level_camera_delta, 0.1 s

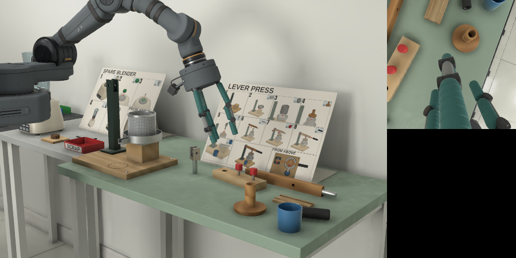R 74 303 1297, 34 93 -16, 34 -28 -90, 59. Base. Camera 484, 0 22 98, 100 0 0

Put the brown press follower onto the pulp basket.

R524515468506517498500 B500500500
